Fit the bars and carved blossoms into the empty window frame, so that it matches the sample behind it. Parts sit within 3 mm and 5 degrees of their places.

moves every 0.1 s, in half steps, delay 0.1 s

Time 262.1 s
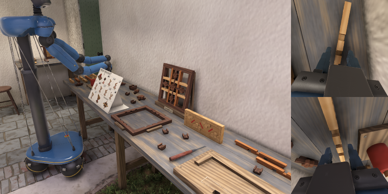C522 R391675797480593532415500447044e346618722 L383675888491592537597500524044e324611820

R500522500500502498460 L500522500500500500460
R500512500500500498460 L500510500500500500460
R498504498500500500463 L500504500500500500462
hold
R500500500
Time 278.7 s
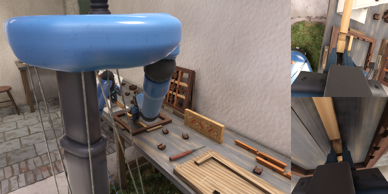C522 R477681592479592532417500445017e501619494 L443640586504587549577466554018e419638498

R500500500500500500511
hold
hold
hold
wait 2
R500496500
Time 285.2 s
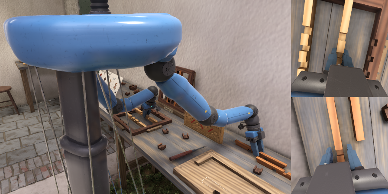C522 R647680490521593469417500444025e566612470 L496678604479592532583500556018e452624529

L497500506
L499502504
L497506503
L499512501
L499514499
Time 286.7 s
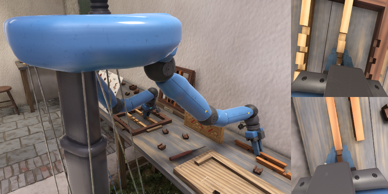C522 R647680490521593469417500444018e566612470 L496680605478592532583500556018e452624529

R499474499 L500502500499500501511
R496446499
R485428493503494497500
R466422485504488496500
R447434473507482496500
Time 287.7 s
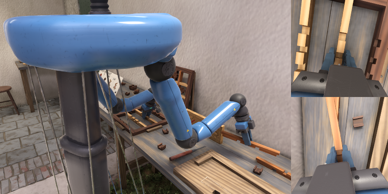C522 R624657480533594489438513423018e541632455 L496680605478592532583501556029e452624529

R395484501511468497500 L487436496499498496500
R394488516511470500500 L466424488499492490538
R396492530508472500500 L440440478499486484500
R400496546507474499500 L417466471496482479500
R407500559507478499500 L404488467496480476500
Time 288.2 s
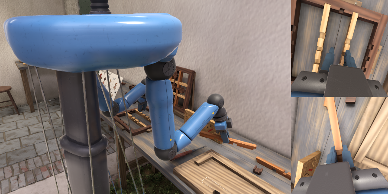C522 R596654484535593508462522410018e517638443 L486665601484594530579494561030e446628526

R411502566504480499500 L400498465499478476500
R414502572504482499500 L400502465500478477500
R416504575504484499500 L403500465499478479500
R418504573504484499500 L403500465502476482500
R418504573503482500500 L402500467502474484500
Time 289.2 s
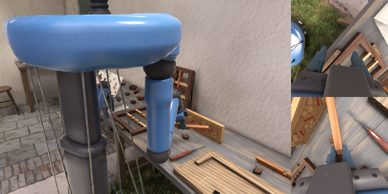C522 R549655522533591525494529404018e510639438 L432664582504596529536471589067e417639494

R416504575504482499500 L427500473499476499500
R418504576503482500500 L454500484499484501500
R418504579500482500500
R421506582499482499500 L497500500
R423508582496480499500 L501500501500500500500
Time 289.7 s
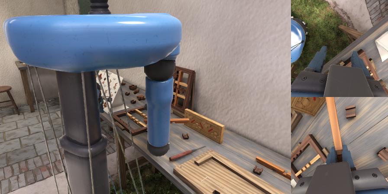C522 R527656542530590531510530405018e510638450 L419664577500596529521471593067e417638486

R426508582493478498500 L500500500
R429510585492476497500
R435512588489474494500
R440514588485474493500
R444516589483472491500
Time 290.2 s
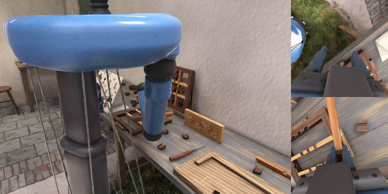C522 R506660567527592528534518408018e503630476 L419664577500596529521471593067e417638486

R449518588482472490500
R453526581483474488500
R459536573486476488500
R471542550490482493500
R484542527
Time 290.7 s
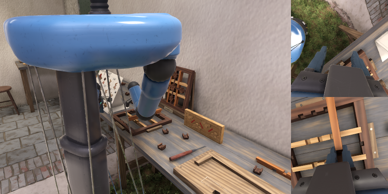C522 R495667587531593521553501415018e496618495 L419664577500596529521471593067e417638486

R496532510500496500500
R500512503
hold
hold
R500502500
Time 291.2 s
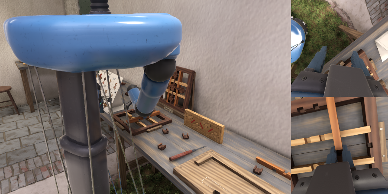C522 R494672589531593521556500417018e495614499 L419664577500596529521471593067e417638486

R500514500
R501524501501500499500
R501524501
R500518500
R500510500
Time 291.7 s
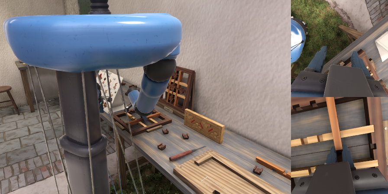C522 R494677589531593521556500417018e495614499 L419664577501596529521471593067e417638486

R500504500
R499504499
R496504496
R497506497
R499506499
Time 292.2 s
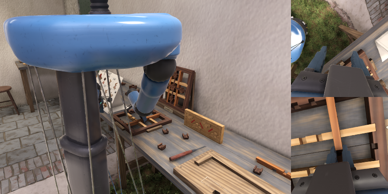C522 R494678589531593522556501417018e495614499 L419664577500596529521471593067e417638486

R500508500
R500510500
R500508500
hold
hold
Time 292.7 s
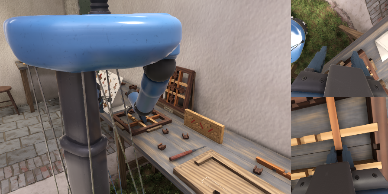C522 R494680589531593522556501417018e495613500 L419664577501596529521471593067e417638486

R500500500
hold
hold
hold
R500500500500500500510
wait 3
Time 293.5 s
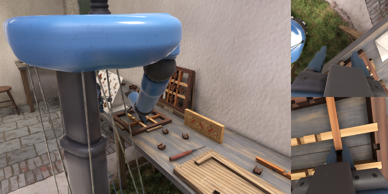C522 R494680589531593521556500417024e494613500 L419664577501596529521471593067e417638486

hold
hold
R500490500
R500466500
R506442494501502501500
R519426479503506506500
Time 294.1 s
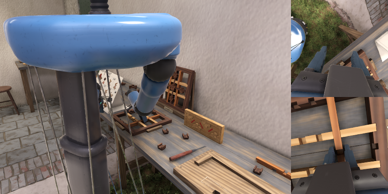C522 R494677589531593521556500417028e495614499 L419664577501596529521471593067e417638486

R535426461504510510516
R554446440507516513500
R567468428510520516500
R571482424510520516500
R574488424510520513500
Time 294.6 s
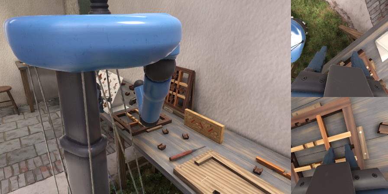C522 R505661577524594524545511412036e502625486 L419664577501596529521471593067e417638486

R575492425511522512500
R578492425510522510500
R578492425507520507500
R579494427504520504500
R581496428504520501500
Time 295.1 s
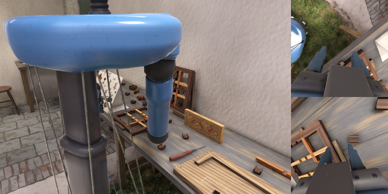C522 R525658556519594529526524406044e511634466 L419664577501596529521471593067e417638486

R582496430503522500500
R583496431501522499500
R585498432500520497500
R586498431499520496500
R585498430497522497500
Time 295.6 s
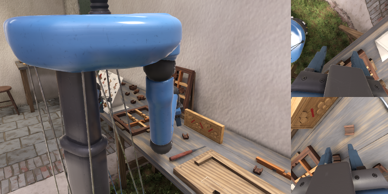C522 R548657537524593527507526404044e514638452 L419664577501596529521471593067e417638486

R585498430497522497500
R586498431499520496500
R586498431499520496500
R585500430497522497500
R586498431497522497500
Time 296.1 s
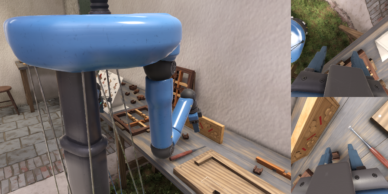C522 R571657517531593521489525404044e514638445 L419664577501596529521471593067e417638486

R586498431497522497500
R586498431497520497500
R586498431497520497500
R588498430497522497500
R588498430497522497500
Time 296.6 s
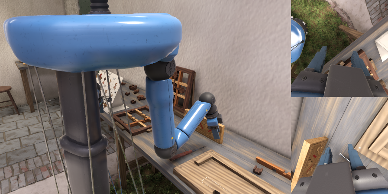C522 R594656498535593513471524407044e518638446 L419664577501596529521471593067e417638486

R586498431497522497500
R586498431496522496500
R586500431494522497500
R588504432493522498500
R589506434492524500500
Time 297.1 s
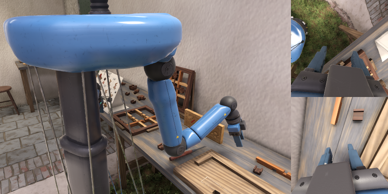C522 R618656479539592503453522415044e529636447 L419664577501596529521471593067e417638486

R590508435489526503500
R590510435487528504500
R589514440487530507500
R587520444486530508500
R582526449486528508500
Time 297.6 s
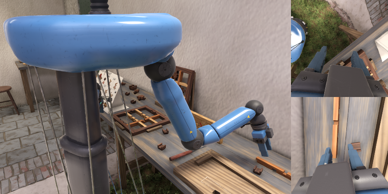C522 R642659461533593484432512428044e549629450 L419664577501596529521471593067e417638486

R570538455486526508500
R556544466490520507500
R533544482494512503500
R513534493
R503518500499500501500
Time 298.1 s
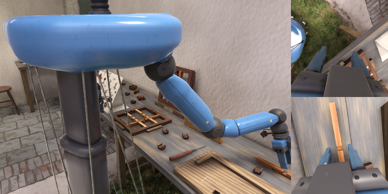C522 R658670450522593469418500443044e567617451 L419664577501596529521471593067e417638486

hold
hold
hold
R501516501
R500530503
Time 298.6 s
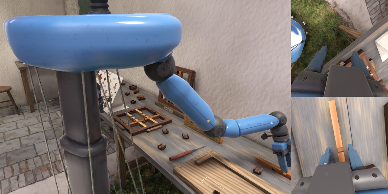C522 R659672450521592468418499443044e568616451 L419664577501596529521471593067e417638486

R500532503
R500528500501500499460
R500520500501500499460
R499510499500500500460
R500502500
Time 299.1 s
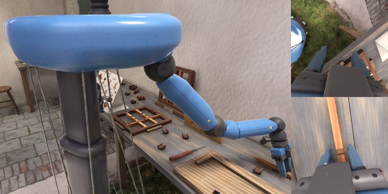C522 R659680450522593469418500443044e569616451 L419664577501596529521471593067e417638486

R500500500500500500460
hold
hold
hold
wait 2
R500472500
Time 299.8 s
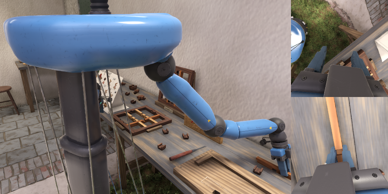C522 R659680450522592469418500443017e569616452 L419664577501596529521471593067e417638486

R499444501500498500500
R497426500500490500500
R494424500500480500500
R493448501500470500500
R493478501500466500500
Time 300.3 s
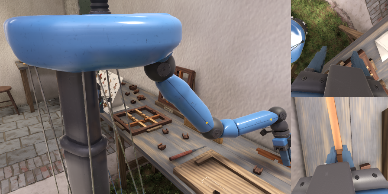C522 R658664450525592472425501434017e566618451 L419664577500596529521471593067e417638486

R493494501499464501500
R493500501500464500500
R491500503500464500500
R491498503500462500500
R491500503500462500500
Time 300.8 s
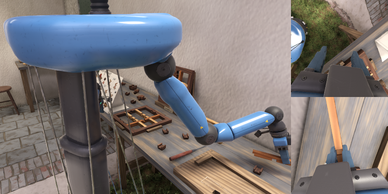C522 R656663451533593482452500412017e560623448 L419664577500596529521471593067e417638486

R491500503500464500500
R493500501500470500500
R494500500500478500500
R496500501500488500500
hold
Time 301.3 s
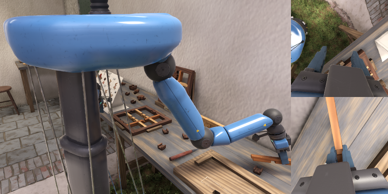C522 R654663451537593491478500403017e555626445 L419664577500596529521471593067e417638486

hold
hold
R500494500 L500496500
R500480500e500482500 L500482500e500482500
R500464500e500464500 L500466500e500464500
R500458500e500456500 L500458500e500456500
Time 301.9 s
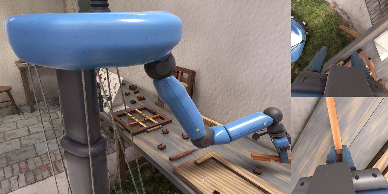C522 R654660451537592492478500402017e555625445 L419661577500596529521471593067e417637486

R499464499e499460499 L499464499e500460500
R500474500e499472499 L499474499e500472500
R500490500 L500490500
hold
hold
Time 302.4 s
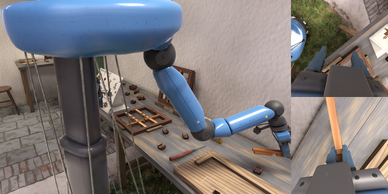C522 R654654451537592492478500402017e555616445 L419654577501596529521471593067e417628486

hold
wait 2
B501503499
B502508498
B503512497
B504516496
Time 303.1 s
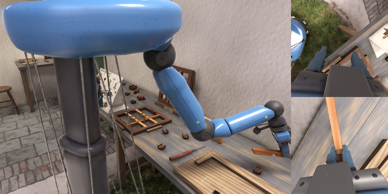C522 R654654451537593492478500402017e554617446 L418654578500596530522471593067e416629487

B505520495
B507525494
B508529493
B508532492
B509536492
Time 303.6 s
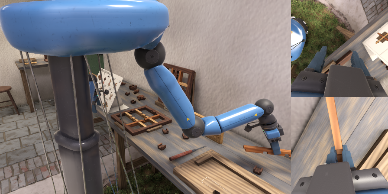C522 R645654456537593491476500403017e545617453 L412654588501596529524471593067e409629497

B511540491
B512543489
B512546488
B513550488
B514553487
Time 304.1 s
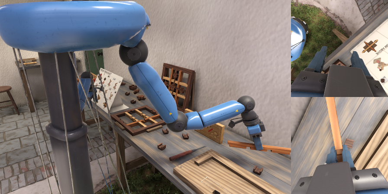C522 R629654466536593489472500404017e529617466 L401654606502596529527471592067e394629516

B515555486
B516558486
B517561486
B517563485
B517564484
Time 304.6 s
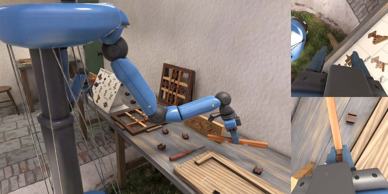C522 R607654480536593488467500406017e508617486 L388654632504596529532471590067e376629542

B518566483
B519568483
B519570483
B519570483
B520571483
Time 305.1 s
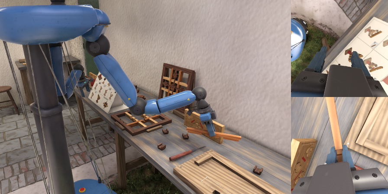C522 R583654499535593485461500408017e484617510 L373654664506596529538471588067e356629575

B520571483
L500500500 B519572482
B519572482
B520571482
B520571483
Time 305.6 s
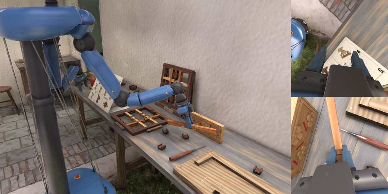C522 R558654520534592483455500411017e460617538 L360654700508596528544471585067e337629612

B519570483
B519569483
B519568483
B518567484
B517564484
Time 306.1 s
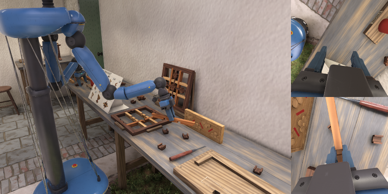C522 R535653543533592481449500414017e439617567 L350654735510596528549471582067e321629649

B517562485
B516560485
B516558486
B515556486
B514553487
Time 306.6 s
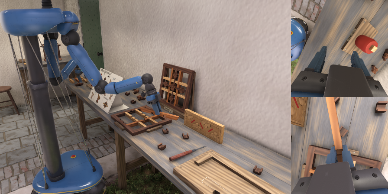C522 R516653564532592479444500417017e422617594 L342654766511596527554471579067e308629682

B513549488
B513546489
B511543489
B510540490
B509536491
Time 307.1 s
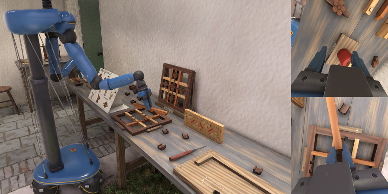C522 R503653581531592477441500420017e410617615 L338654791512596526557471577067e300629709

B509532492
B508528493
B506524495
B505520496
B504516496
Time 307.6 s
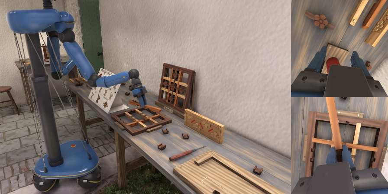C522 R494653592530592476438500421017e402617629 L336654807513596526560471575067e295629726

B503511497
B502507498
hold
hold
hold
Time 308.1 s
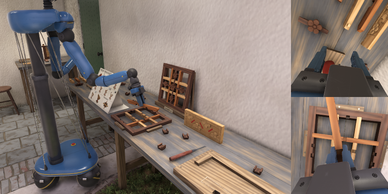C522 R491653596530592476438500422017e400617634 L335654813513596526560471574067e294629731

hold
hold
hold
R497500503500490500500 L522506515498498499500
R495504507500480500500 L552510527495498496500
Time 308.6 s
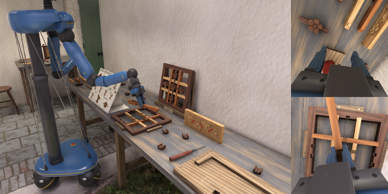C522 R492654596530592476438500422017e400617634 L335654812513596526560471574067e294629731

R492508510500472500500 L575514540494498493500
R491510512500466500500 L589518547492496493500
R490510511500462500500 L595520548490494492500
R490508511500462500500 L599518545490494492500
R489510513500462500500 L600516541488494491500
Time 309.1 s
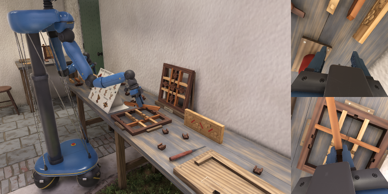C522 R490656598535592485461500408017e396619633 L356659823517596520556474578067e304628748

R490510511500462500500 L602514535484494490500
R490508511502462501500 L605512528483494489500
R489508513502462501500 L608510520478492490500
R489510513500464500500 L607508511474490489500
R487510512500464500500 L606508502471490487500
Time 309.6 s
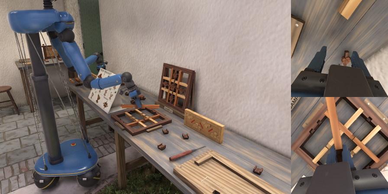C522 R487658601538593499497500400017e392620632 L384663832524597506549483585067e321621767

R487510512500462500500 L601516498471490487500
R488508510500462500500 L586526497474490489500
R488508510500462500500 L556534499484492492500
R488512510500462500500 L528536500494494493500
R487524512500464500500 L509524499
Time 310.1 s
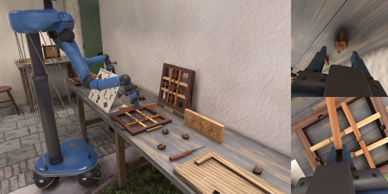C522 R484661605536593512533500406017e391620631 L409669832533593486540500592067e336609781

R488536510500466500500 L500508500499500497500
R489544507500478500500 L498500499
R495542502500490500500 L500498500500500500500
R497526501
R500508500
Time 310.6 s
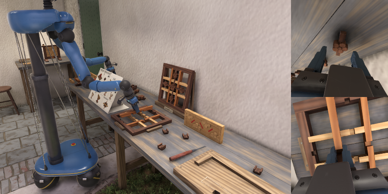C522 R481671607531593521555500417017e391620631 L410672832535592485539500592067e336608781

R500500500500500500500
hold
R500500500 L498502499
R499512502 L500516500
R501524503 L501530503
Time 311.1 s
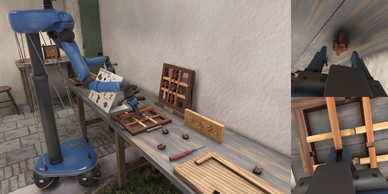C522 R481673607531593521555500417017e391620630 L410672832535593485539500592067e336608781

R501524503 L501532503
R502518501 L500528500500500500460
R500510500 L498518499500500500460
R498504499 L500508500500500500460
R496504499 L500502500
